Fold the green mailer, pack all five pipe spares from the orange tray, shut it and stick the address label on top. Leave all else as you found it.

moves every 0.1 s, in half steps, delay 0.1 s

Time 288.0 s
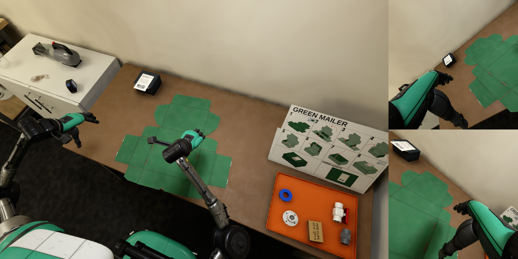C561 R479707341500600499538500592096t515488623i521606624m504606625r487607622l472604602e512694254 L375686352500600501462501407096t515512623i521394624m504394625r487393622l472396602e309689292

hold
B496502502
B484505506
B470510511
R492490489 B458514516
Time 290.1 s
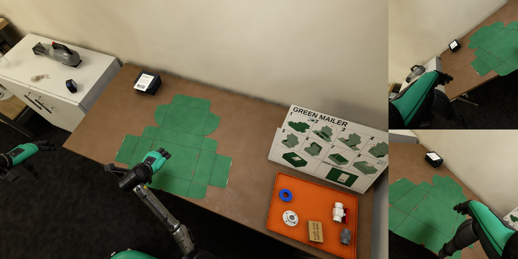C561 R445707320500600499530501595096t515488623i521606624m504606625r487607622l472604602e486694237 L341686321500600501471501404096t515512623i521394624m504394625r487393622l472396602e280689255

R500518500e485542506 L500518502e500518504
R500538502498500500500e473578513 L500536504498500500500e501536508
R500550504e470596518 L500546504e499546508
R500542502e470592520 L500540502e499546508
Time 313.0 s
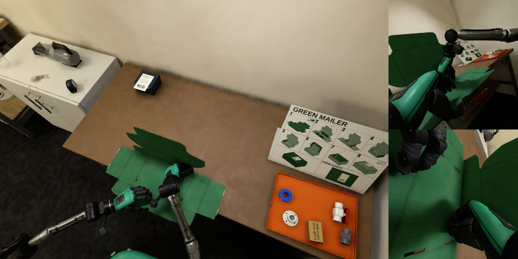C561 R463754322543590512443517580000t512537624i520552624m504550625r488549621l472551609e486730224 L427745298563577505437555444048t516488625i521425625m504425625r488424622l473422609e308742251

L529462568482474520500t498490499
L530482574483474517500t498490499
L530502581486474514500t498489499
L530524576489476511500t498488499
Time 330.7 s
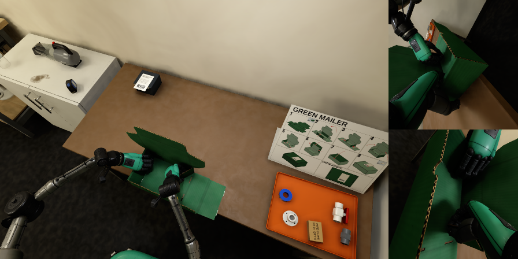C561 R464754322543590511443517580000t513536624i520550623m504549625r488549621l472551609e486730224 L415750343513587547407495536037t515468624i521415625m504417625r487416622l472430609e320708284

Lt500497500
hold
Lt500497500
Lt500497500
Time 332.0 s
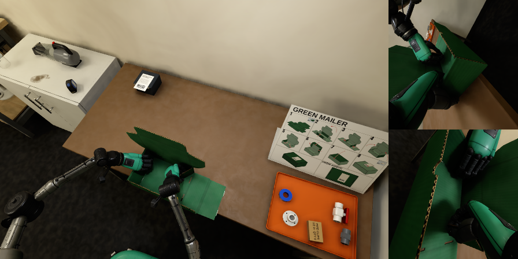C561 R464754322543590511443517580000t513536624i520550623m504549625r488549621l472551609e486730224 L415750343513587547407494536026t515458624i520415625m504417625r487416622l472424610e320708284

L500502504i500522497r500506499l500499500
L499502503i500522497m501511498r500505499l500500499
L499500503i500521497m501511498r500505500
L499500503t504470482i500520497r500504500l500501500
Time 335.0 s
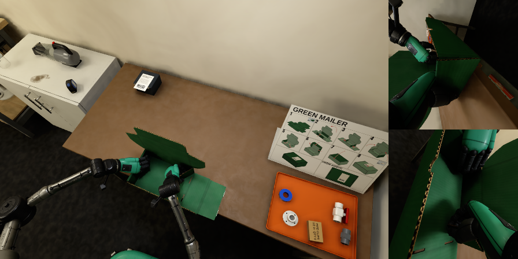C561 R464754321543590511443517580000t513535624i520550623m504549625r488549621l472551609e486730224 L414749344516573567405492532006t520451624i521430624m504429625r487428622l473426609e312710280

Lt500501500i500499500m500499500r500501500
L503532501i500498500m500498500r500499500l500499500
L503532501t500500499i500497500m500497500r500498500l500497500
L503532501t499500498i500497500m500497500r500497500l500496500
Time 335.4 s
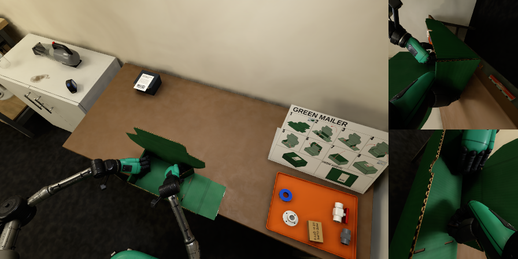C561 R464754321543590511443517580000t513535624i520550623m504549625r488549621l472551609e486730224 L415749343518572568406493533013t521456625i521428624m504427624r487427622l472424609e312710280

L501532502510502498500t499502497i500495500m500495500r500495500l500495500
L501532502t496515497i500489501m500490500r500490500l500491500
L501528502t495527497i500484501m500486500r500486500l500487500
L501510504497500499500t495535499i500481501m500483501r500484500l500485498
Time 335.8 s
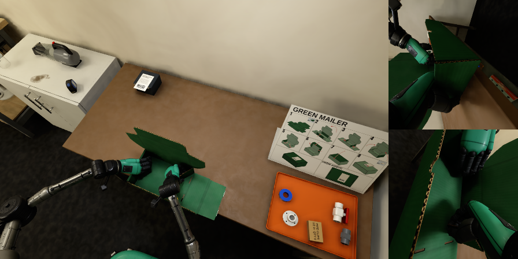C561 R464754321543590511443517580000t513535624i520550623m504549625r488549621l472551609e486730224 L416749343519571568406493533037t518469622i521417625m504417625r487417622l472414609e312710280

L504482505485498500500t497522501i500488500m500489500r500490500l500492498
L503434507488496498500t499509502i500496500m500496500r500497500l500498499
L500392504495498498500t500500502i500502500m500502500r500502500l500501501
L490404506493496499500i500503500m500504500r500504500l500501500
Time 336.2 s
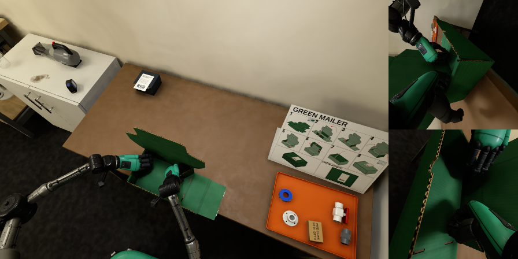C561 R464754322543590511443518580000t513535624i520549623m504548624r488549621l472551609e486730224 L415736343518577562405497532069t515491624i521406625m504407625r487409622l473409609e313706282

L483440511485492495500i500504500m500504500r500504500l500501500e493470505
L476472516473482491500i500504500m500504500r500504500l500503501
L471490518461474488500i500505500m500504500r500504500l500503501
L469498519454472486500i500504500m500505500r500504500l499503500
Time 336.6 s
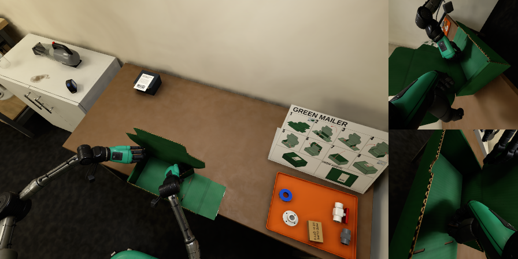C561 R464754322543590511443518580000t513535624i520550623m504548624r488549621l472551609e486730224 L410728345517586548402508520063t515490624i521411625m504412625r487414622l473411609e312701283

L469500519452472487500i500504500m500505500l499501500
L468502517452472487500i500504500l500501500
L470502516454472486500l500501500
L469500519454470486500i500502500
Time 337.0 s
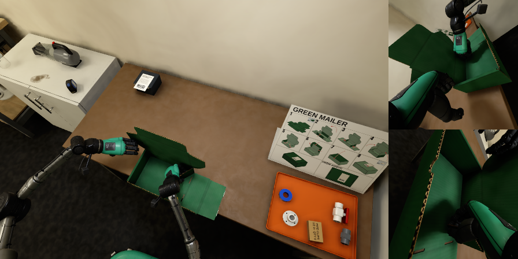C561 R464754322543590511443518580000t513535624i520549623m504548624r488549621l472551609e486730224 L403727347520596519402521494058t515490624i521416625m504417625r487416622l473414609e311702282

L471500518452470487500l500501500
L470500516452472489500
L470500516454472488500
L471498518454470486500
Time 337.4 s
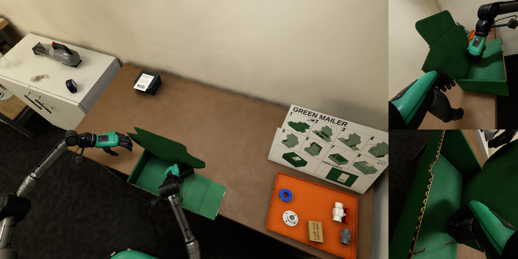C561 R464754322543590511443518580000t513535624i520549623m504548624r488549621l472551609e486730224 L396727349529595490409524466058t515490624i521417625m504417625r487416622l473415609e311702282

L471498520454470486500e498496501
L492496533457470485500e514494507
L516492552465466482500
L531494563469464482500
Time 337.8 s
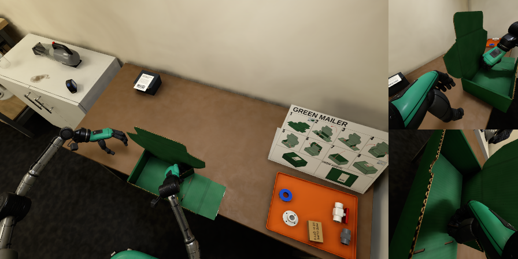C561 R464754322543590511443518580000t513535624i520549623m504548624r488549621l472551609e486730224 L395725355545584470423520439058t515490624i521417625m504417625r487416622l473415609e314702284

L532494565471462481500
L531496563471462481500
L531498561472464483500
L521498543480474488500
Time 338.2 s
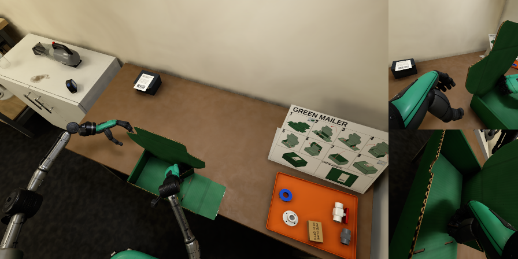C561 R464754322543590511443518580000t513535624i520549623m504548624r488549621l472551609e486730224 L402722369566568468447512416058t515490624i521417625m504417625r487416622l473415609e325701287

hold
hold
L501504504
hold
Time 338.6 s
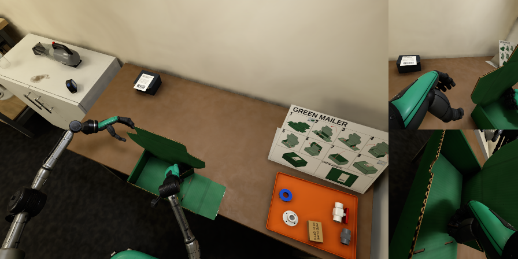C561 R464754322543590511443518580000t513535624i520549623m504548624r488549621l472551609e486730224 L402722370568567469449511414058t515490624i521417625m504417625r487416622l473415609e327701287

L504502505500498500500
L513500521491488493500
L524500540478474487500
L534502536474470484500
L535504518477472485500
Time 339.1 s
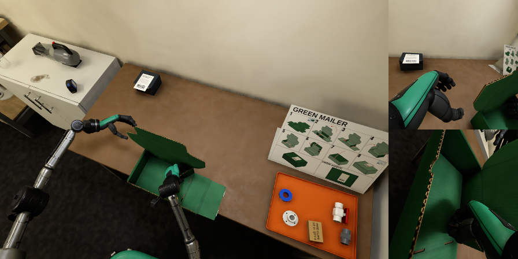C561 R464754322543590511443518580000t513535624i520549623m504548624r488549621l472551609e486730224 L407721375577557472463504407058t515490624i521417625m504417625r487416622l473415609e332701288

L541504494483478490500
L545504473489486494500e467512492
L522504459495484498500
L486506448500478500500
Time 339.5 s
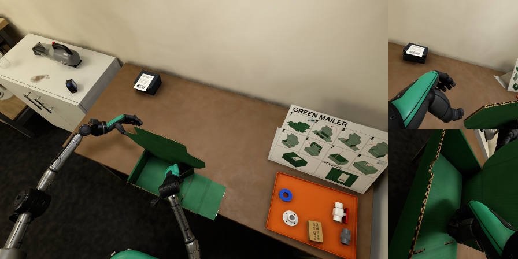C561 R464754322543590511443518580000t513535624i520549623m504548624r488549621l472551609e486730224 L415721372583550476474497403058t515490624i521417625m504417625r487416622l473415609e324703286

L473510438500478500500
L485512431497482499500
L511508435497494499500
L538502448499512498500
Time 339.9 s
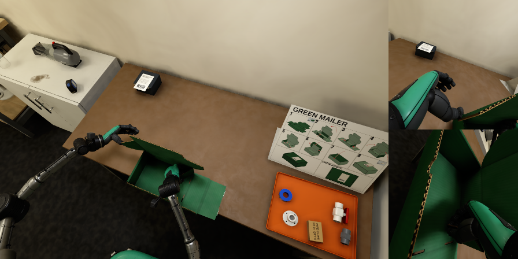C561 R463754322543590511443518580000t513535624i520549622m504548624r488549621l472551609e486730224 L410723359586550490490497401055t515487624i521417625m504417625r487416622l473415609e306701280

L560498467498526501500t500504500
L577496482498534501500i500501500
L537494496500528500500t501508500i500498500m500497500r500497500l500498500
L460494507499514498500t502508500e484504493
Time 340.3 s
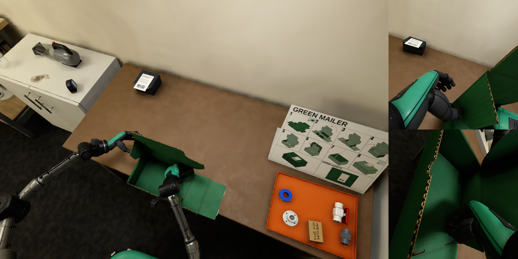C561 R463754322543590511443518580000t513535624i520549622m504548624r488549621l472551609e486730224 L421722352582551474472497404056t513489624i521417625m504417625r487416622l473415609e314704283

L410494506t503506500l500498500e444496477
L408498489
L424500472507510506500t501499500
L436502459521526515500t499497500
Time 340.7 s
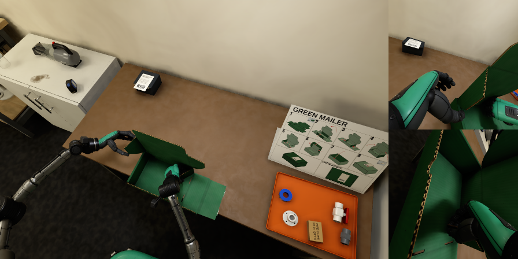C561 R464754322543590511443518580000t513535624i520549622m504548624r488549621l472551609e486730224 L404721351581551472468498405066t516495624i521415625m504414625r487414622l473412609e301704276

L450504451532534520500
L464506448535538523500
L482506443535538523500
L496506441535538523500
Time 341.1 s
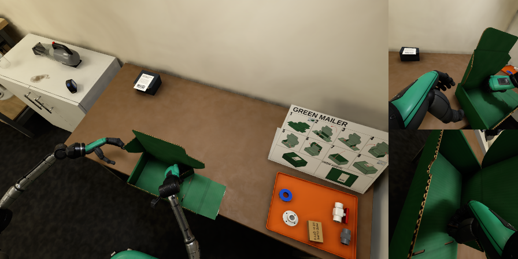C561 R464754322543590511443518580000t513535624i520549622m504548624r488549621l472551609e486730224 L393722338562572469443514419063t515493624i521415625m504414625r487414622l473412609e293702271

L509508442533538523500
L523508450533536523500e502486506
L541508462533536523500
L558506479533536523500
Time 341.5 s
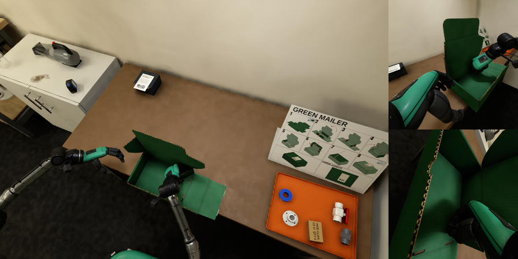C561 R464754321543590511443518580000t513535624i520549622m504548624r488549621l472551609e486730224 L395724327543587475424520438063t515493624i521415625m504414625r487414622l473412609e294700272

L572506491535536523500
L576504496535536523500
L577502498535536523500
L577502499535536523500
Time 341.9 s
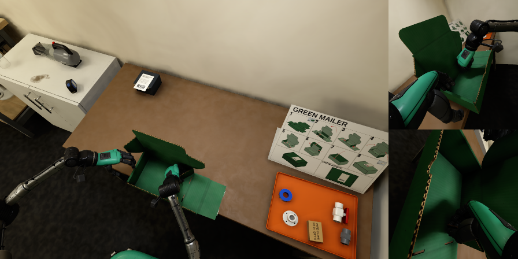C561 R464754322543590511443518580000t513535624i520549622m504548624r488549621l472551609e486730224 L409725325522597489407517466063t515493624i521415625m504414625r487414622l473412609e308700282

L574506501535536523500e573482533
L569516501534534521500e571482526
L555538508531530518500e559496518
L538562515526526516500e544510508
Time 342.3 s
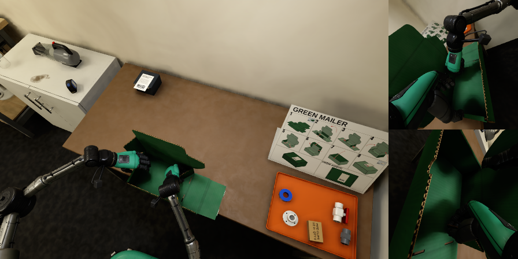C561 R464754321543590511443518580000t513535624i520549622m504548624r488549621l472551609e486730224 L423728326506599511400506495063t515493624i521415625m504414625r487414622l473412609e324697287

L523586519517516510500e530526501
L515600522508506503500e519534494
L510596520503502501500
L507576517
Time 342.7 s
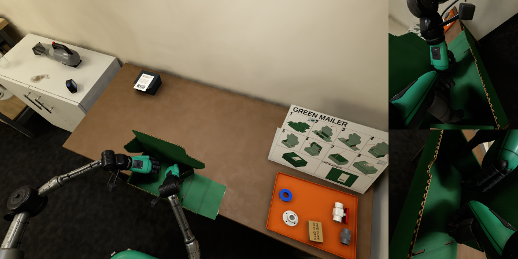C561 R464754322543590511443518580000t513535624i520549622m504548624r488549621l472551609e486730224 L428748330500598521400499505063t515493624i521415625m504414625r487414622l473412609e329703287

L504546511
L501522504
hold
Li500498500
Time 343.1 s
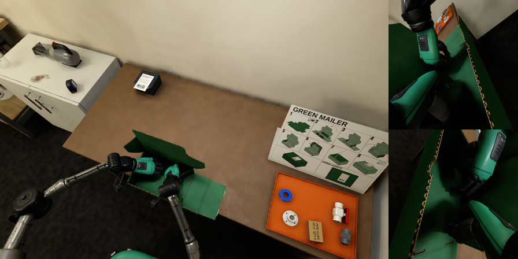C561 R464754321543590511443518580000t513535624i520549623m504548624r488549621l472551609e486730224 L428752331502598522400501506063t515493624i521416625m504414625r487414622l473412609e330705286

Rt503514496 L500520504
R506524498t501507499m500499500
R506518498t500499500i500501500m500501500 L500518504i501497501
R506512498r500501500l500501500
R504504499t500499500i500502500m500502500r500502500l500502500 Li501496501
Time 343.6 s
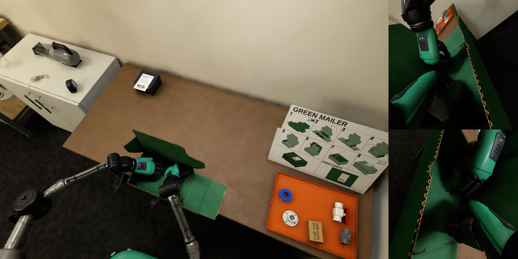C561 R464754321543590510443518580001t513533625i520550623m504549625r488549621l472551609e486730224 L429752331503598522400502506062t515493624i521417625m504414625r487414622l473412609e330706286

R504468500500506506500t500499499i500503500m500503500r500503500l500503500
R506414504505512517500t500497499i500504500m500504500r500504500l500504500 Li500495501
R505394502507514523500t501492500i500511502m500513500r500514501l500512500 Li500494501
R504416494506512519500t502488500i501518502m500518500r500519501l500517500 Li500493501
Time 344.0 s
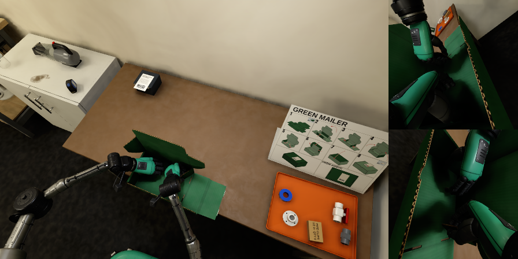C561 R464742321536593510446512583007t513531624i520554623m504553624r488553621l472555609e487727227 L429752332503598522400502506062t515493624i521417625m504414625r487414622l473412609e330705286

R510448472505512517500t502487500i501519502m500514500r500515500l500518500
R521472444505512517500t501492500m500513501r500510500 Li500493500
R532488418506514521500t500497500r500507500l500508500 Li500493500
R537492399506518526500l500504500 Li500492499
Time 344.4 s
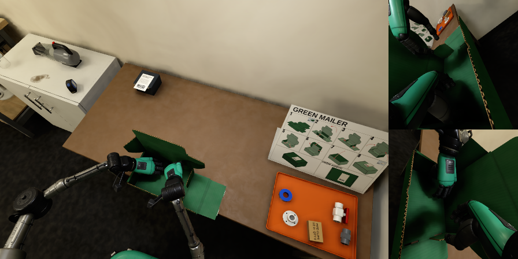C561 R466731312524596512453501588040t515518624i521574625m504572625r488571622l472575609e492729217 L428752332503598521400502506062t515493624i521416626m504414625r487414622l473412609e330705286

R537494393506518526500
R537498397505516524500
R528510420504514520500 Li500491500
R520528447502512516500
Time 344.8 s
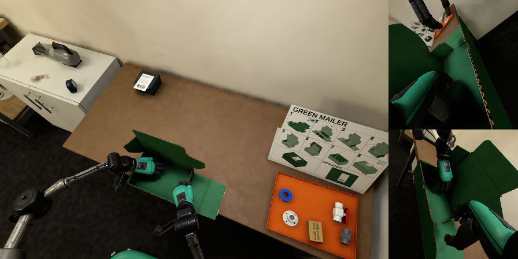C561 R473730290508598516466487593041t515518624i521574625m504575625r488575622l472578609e497735194 L428752332503598521400502506062t515493624i521416625m504414625r487414622l473412609e330705286

R513560473502512516500e472534429
R510594487504514522500e451546425 Li500491500
R515584516505506517500
R525540552501492508500
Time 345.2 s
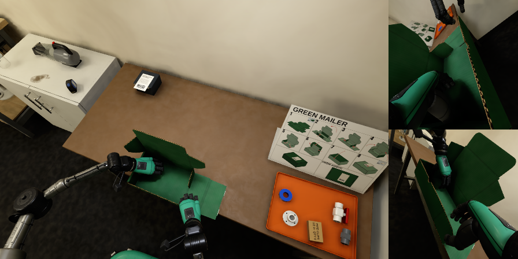C561 R475744284496598519476480595041t515518624i521574625m504575625r488575622l472578609e490742180 L428752332503598522400502506063t515493624i521414625m504414625r487414622l473412609e330706287

R519508581501480502500
R499502591500474500500
R471502585500466500500t501501500 Li502494500
R447502573500458500500t501502500
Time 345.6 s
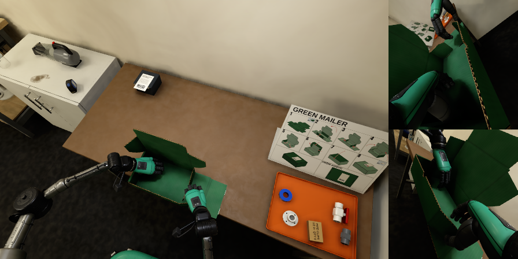C561 R476746301491598518462480590043t514517624i521574625m504575625r488575622l472578609e492739198 L429752332503598522400502506064t515492624i520413625m504414625r487414622l473412609e330706287

R426506553502456499500t501503500
R414508532502458499500m500501500
R410512508502462499500t501503500 Li502495500
R413512483500464500500e474512517
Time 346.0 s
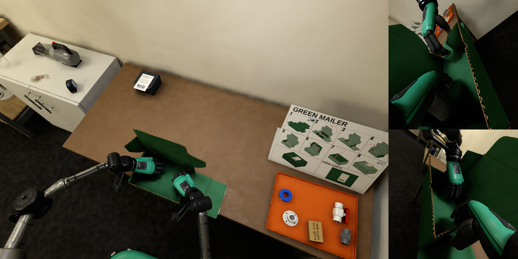C561 R460747310486598515435480574042t515518624i521574625m504575625r488575622l472578609e488737211 L429752332503598522400502506063t515492624i521413625m504414625r487414622l473412609e330706287

R429512468500468500500
R450510466501478502500i500501500r500501500 Lt500500501i502496501
R487488490503498503500t501494500i500507500m500506500r500507500l500506500
R529456529507520508500t502491500i500508500m500508500r500508500l500508500
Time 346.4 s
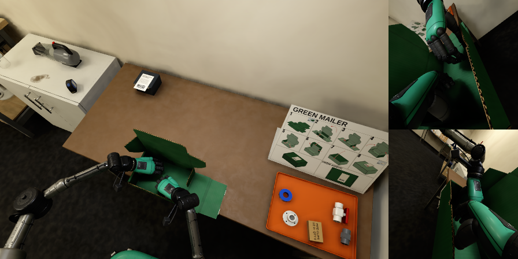C561 R446749304483598512422479559041t514519624i521575625m504576625r488576622l472578609e485739211 L429752332503598522400502506063t515492625i522414626m504414625r487414622l473412609e330706287

R557432551513536510500t502490500m500506500 Li501496500
R567424544513544512500t501492500 Lt500500499
R568434525513546512500t500498500 Li500497500
R565450506513540510500t499501500 Lt500499500i500498500m500501500
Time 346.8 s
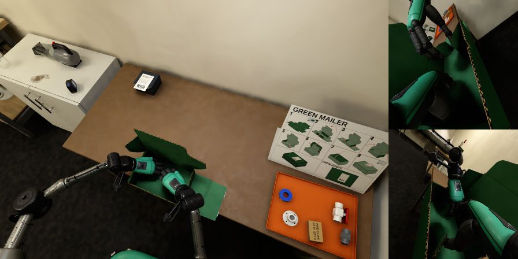C561 R457734312481595526442468575059t516508624i521582625m504583625r488583622l472586609e488737211 L429752332503598522400502506063t515492625i522413626m504414625r487414622l473412609e330706286

R569470483514538509500 Lt501491500i499505500m500503500
R579486460515544511500t499502500 Lt501500500i499501499m499500500
R586498444515548511500e490534405 Lt500502500m500499500
R584502441515546511500e476536408
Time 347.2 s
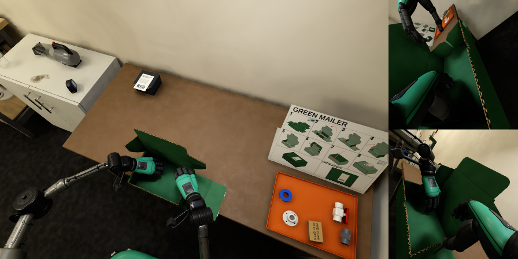C561 R473728307484590541471456585057t515510624i521582625m504583625r488583622l472586609e488742196 L429752332503598522400502506060t514490624i521414625m504415625r487414622l473412609e330706287

R573516441513544512500e459536409 Lt501503500i500500501
R559534438513544512500e438538404
R546548432513546512500e411540400
R541560425513548512500e386536403
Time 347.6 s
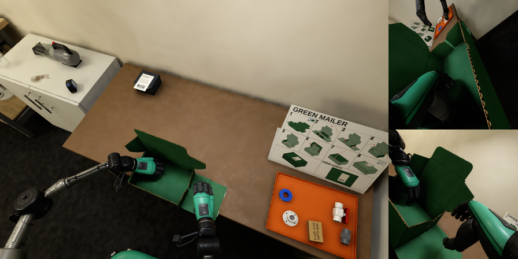C561 R488731294493583555503445583057t515511624i521582625m504583625r488583622l472586609e475750175 L429752331503598522400502506063t515492624i521414625m504414625r487414622l473412609e330705286

R542564423515550511500e374524406 Lt500499500
R542566421515550511500e384502404 Li501500501
R530550441510538509500e423490430
R514526475504518505500
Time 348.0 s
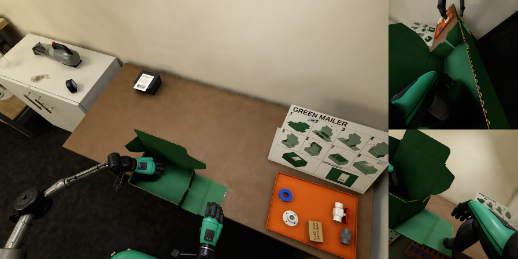C561 R497743278507576565536437569057t515511624i521582625m504583625r488583622l472586609e453752156 L429752332503598522400502506063t515492624i521414625m504414625r487414622l473412609e330706287

R504510499
hold
hold
hold
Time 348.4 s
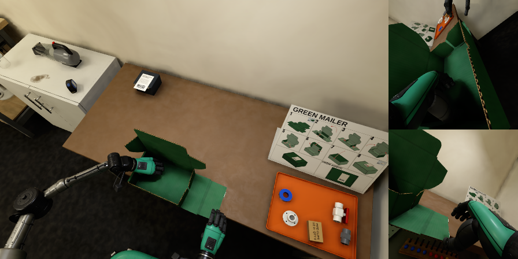C561 R498745276509575565540437567057t515511624i521582625m504583625r488583622l472586609e452752156 L429752332503598522400502506063t515492624i521414626m504414625r487414622l473412609e330706287

hold
R501504504 Li500501500
hold
R501504504
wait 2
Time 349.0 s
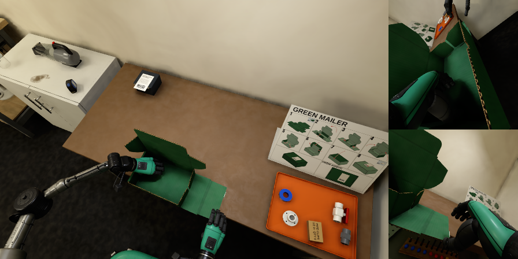C561 R498745276509575565540437567057t515511624i521582625m504583625r488583622l472586609e452752156 L429752332503598522400502506063t515492624i521414625m504414625r487414622l473412609e330706287

R500532506e507492486
R500558511499502498500e517488478
R505554517e522492489
R508532527e518504512
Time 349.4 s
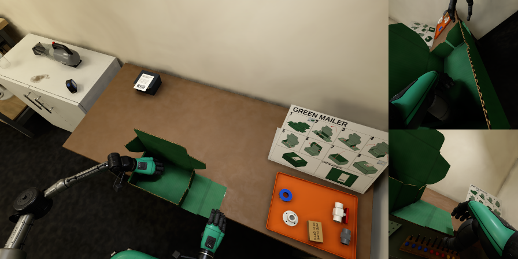C561 R498754279510575565540437567057t515511624i521582625m504583625r488583622l472586609e455750154 L429752332503598522400502506062t515492624i521414625m504414625r487414622l473412609e330706287

R514512535500502500500e513512533
R516498539e514514540
R508462527509496501500
R499424509518490502500
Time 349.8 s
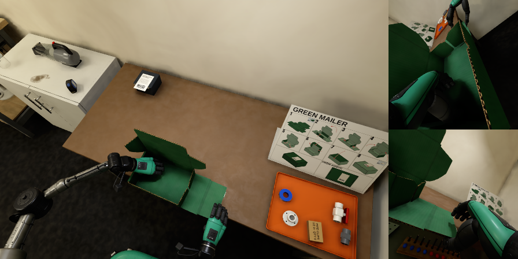C561 R500752285510574567540435565057t515510624i521582625m504583625r488583622l472586609e459752160 L429752332503598522400502506062t515492624i521414625m504414625r487414622l473412609e330706287

R484408504520488503500
R471410509519488503500
R457418517515488505500
R447426523511488506500t501501500
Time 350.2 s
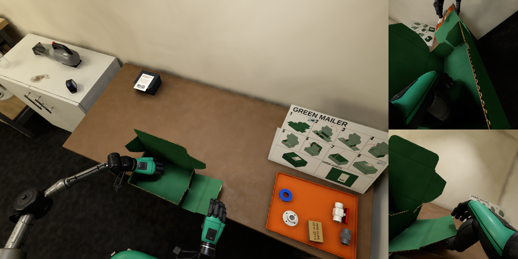C561 R494732287502564577536428559058t514510624i521582625m504583625r488583622l472586609e465751160 L429752332503598522400502506062t515492624i521414625m504414625r487414622l473412609e330706287

R439440531504490509500
R435456537495490515500
R441474541478490522500t502501500
R452492541462490524500 Li501501501
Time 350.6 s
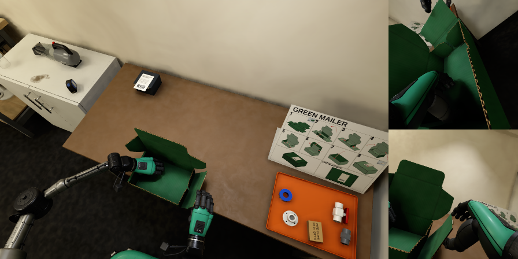C561 R481722293489567574539435565057t514511624i521582625m504583625r488583622l472586609e465754174 L429752332503598522400502506062t515492624i521414625m504414625r487414622l473412609e330706287

R471506535453490523500
R483512528451490522500t502500500
R490514523449488518500
R491514521454488514500
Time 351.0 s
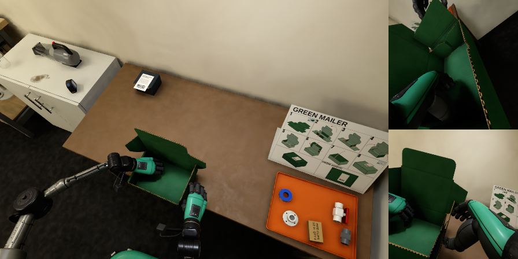C561 R475725298473585545541468586056t515512624i521583625m504583625r488583622l472586609e476750195 L429752332503598522400502506062t515492624i521415626m504414625r487414622l473412609e330706287

R496508512471492509500
Rt500499500
R501502502t499499500
R501502502499500498500i501500501
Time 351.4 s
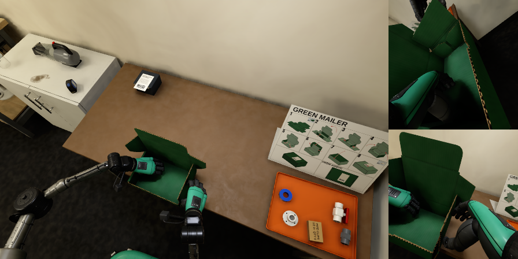C561 R474726299468589533539481590057t516511624i520583625m504583625r488583622l472586609e479747201 L429752332503598522400502506062t515492624i521415626m504414625r487414622l473412609e330706287

hold
Li501500500
R500504504502498499500
R498508505513486495500
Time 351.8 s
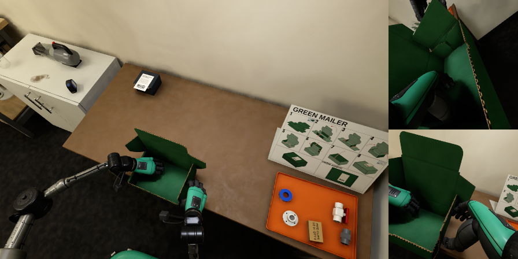C561 R474726299469589533538480590057t515511624i521583626m504583625r488583622l472586609e479747201 L429752332503598522400502506062t515492624i521414625m504414625r487414622l473412609e330706287

R499514507525472488500 Li500501500
R499516507532466483500i501500499e486516454
R497516510534466482500 Li500501500
R496518512533466485500
